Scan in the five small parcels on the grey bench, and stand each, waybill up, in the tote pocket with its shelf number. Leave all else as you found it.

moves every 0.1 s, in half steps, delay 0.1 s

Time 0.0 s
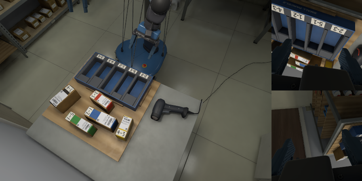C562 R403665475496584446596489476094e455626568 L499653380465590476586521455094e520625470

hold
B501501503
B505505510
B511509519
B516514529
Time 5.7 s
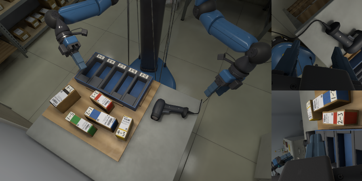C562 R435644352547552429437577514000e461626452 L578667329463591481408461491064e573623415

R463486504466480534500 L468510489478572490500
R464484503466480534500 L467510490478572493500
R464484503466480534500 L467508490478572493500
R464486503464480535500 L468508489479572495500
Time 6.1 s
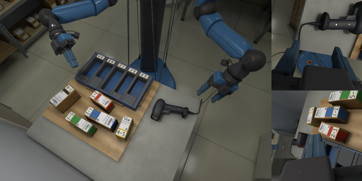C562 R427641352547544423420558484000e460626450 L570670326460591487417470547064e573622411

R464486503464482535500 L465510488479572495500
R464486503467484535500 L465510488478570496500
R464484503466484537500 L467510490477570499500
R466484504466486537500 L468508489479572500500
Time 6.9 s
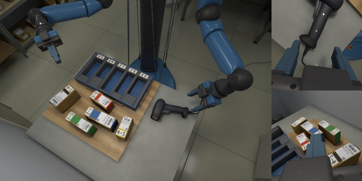C562 R410634354545527415413493452000e453625446 L554675321455589506509498600064e571618397

R473490503491498511500 L469508490493530501500
R487494504496498504500 L482504492496514501500
L496502498
hold
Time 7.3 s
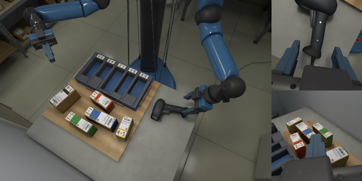C562 R407633354545526415414489451000e450625444 L550676320456589508519500598064e570616394

R500500500
R500500500
hold
R500510500e500510500 L500510500e500510500
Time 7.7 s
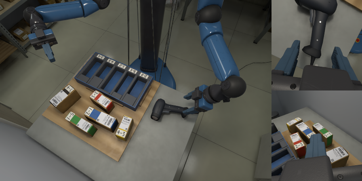C562 R408633354545526415414489451000e450625444 L551676320455589508519500598064e570616394

R500526500e500526500 L500524500e500526500
R500534500e500536500 L500534500e500536500
R500532500e500534500 L500530500e500534500
R500520500e500522500 L500518500e500522500
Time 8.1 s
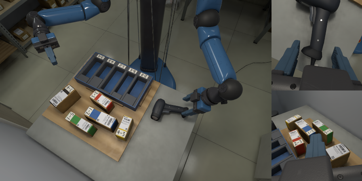C562 R408641354545526415413489451000e450632444 L551683320455589508519500598064e570623394

hold
hold
hold
hold
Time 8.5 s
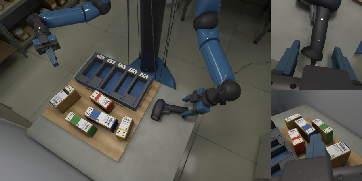C562 R408641354545526415413489451000e450633444 L551683320455589508519500598064e570624394

hold
L487520504
L474538507
L470544508
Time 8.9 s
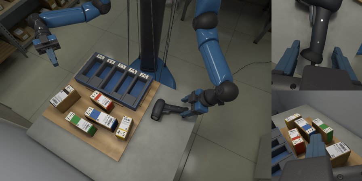C562 R408641354545526415413489451000e450633444 L547689321455589508519500598064e569624395

L474544507500498500460
L478538506500498500460
L487528504500500500460
L493514501
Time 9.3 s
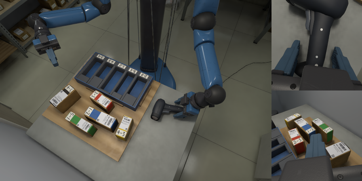C562 R408641354545526415413489451000e450633444 L543696322455589509519500598057e567624394

hold
L500498500500500500460
L500500500500500500463
hold
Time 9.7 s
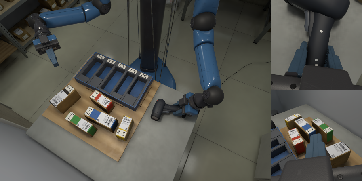C562 R408641354545526415413489451000e450633444 L543696322455589509519500598036e567624394

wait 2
L496474501
L489448502499500501500
L466428507493496507500
L441416513485492513500
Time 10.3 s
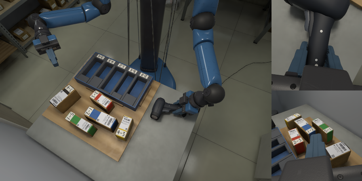C562 R408641354545526415414489451000e450633444 L541689322455589507518501598036e566626399

R500498503 L418416517480488523500
L403426521480484532500
L390438524494480538500
L383446528512480543500
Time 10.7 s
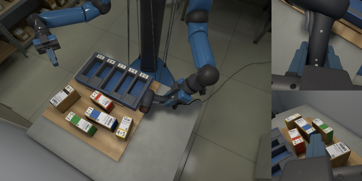C562 R408641354545526415413489451000e450633444 L522672326440579490505516599036e564631412

L381450533526484544500
L379452534533486543500
L378452535538488541500
L379450537543492539500
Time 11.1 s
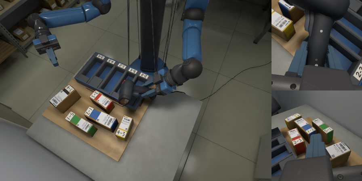C562 R408641354545526415413489451000e450633444 L492660334417555496489490599036e561631414

L381450538549494536500
L382450537555494534500
L385452537559496530500
L385452534562500527500
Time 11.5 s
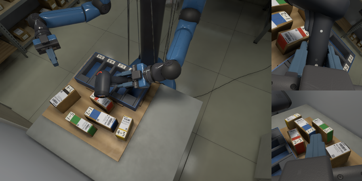C562 R408641354545526415413489451000e450633444 L469650342407535509491455589036e555629409

L385452534565500524500
L388452534568498519500
L391454534570502515500
L392456533567504512500
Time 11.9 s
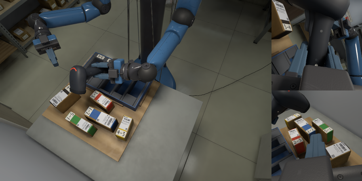C562 R408641354545526415413489451000e450633444 L443640350403512520501416555036e544624403

L398458531562506506500
L404462528552508501500
L424470520534506502500
L448480515515502502500
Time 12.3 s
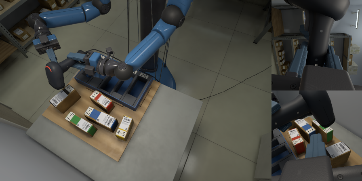C562 R408641354545526415413489451000e450633444 L421631356404498528507401514036e531617397

L477490507506500500500
L494494503
hold
L501498499499500501500
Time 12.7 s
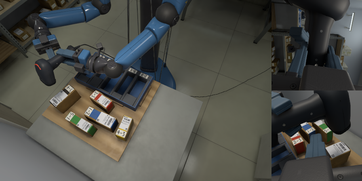C562 R408641354545526415413489451000e450633444 L417629358404496528507401510036e528616397

hold
L500500500
hold
hold
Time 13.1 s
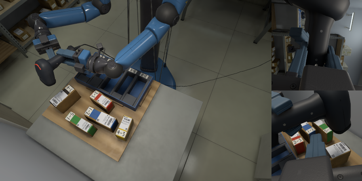C562 R408641354545526415413489451000e450633444 L417630358404496528507401510036e528616396

hold
hold
hold
hold
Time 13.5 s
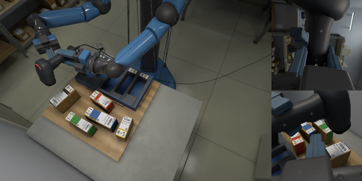C562 R408641354545526415413489451000e450633444 L417630358404496528507401510036e528616396

hold
hold
hold
hold
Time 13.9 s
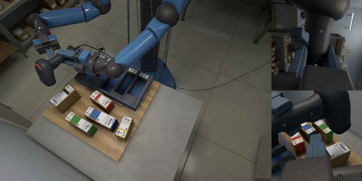C562 R408641354545526415413489451000e450633444 L417630358404496528507401510036e528616396

hold
hold
hold
hold
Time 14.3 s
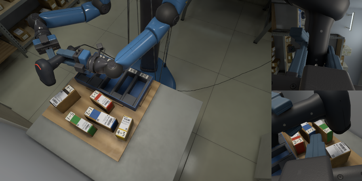C562 R408641354545526415413489451000e450633444 L417630358404496528507401510036e528616396

hold
R511500479 L501498501
R523502460
R527502459 L503498503
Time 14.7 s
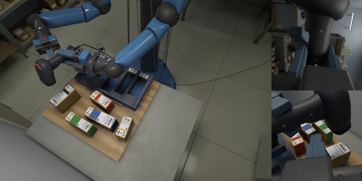C562 R410641350545526415414489451000e450633444 L417630358404496528507401510036e529616397

R526498469
R518488487
R510480502
R503484506
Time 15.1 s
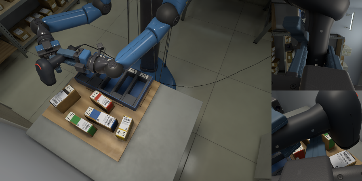C562 R414639346545526415413489451000e451633444 L417629358404496528507401510036e529616397

L501500501
R500498500
hold
hold
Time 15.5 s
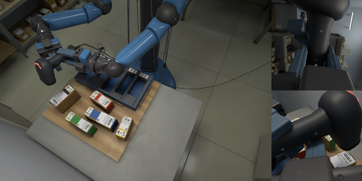C562 R414639346545526415413489451000e451633444 L417629358404496528508401510036e529616397

hold
hold
hold
hold
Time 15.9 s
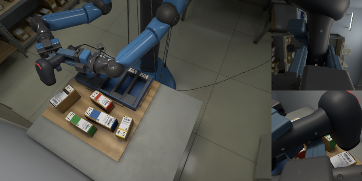C562 R414639346545526415414489451000e451633444 L417629358404496528508401510036e529616397

hold
hold
hold
hold
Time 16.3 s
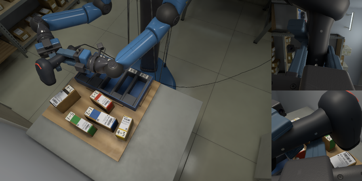C562 R414639346545526415414489451000e451633444 L417629358404496528508401510036e529616397

hold
hold
hold
hold
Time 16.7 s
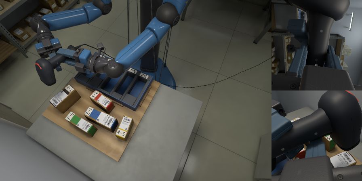C562 R414639346545526415414489451000e451633444 L417629358404496528508401510036e529616397

hold
hold
R515510484 L517500490
R533520465 L538502474
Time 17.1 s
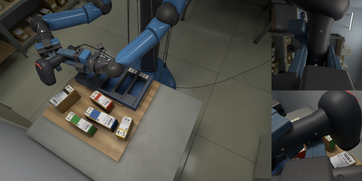C562 R414639346545526415413489451000e452633444 L418629358404496528508401510036e530617397

R555518453 L559500460
R570510450 L572498448
R579504447 L579498444
R580504446 L579498444
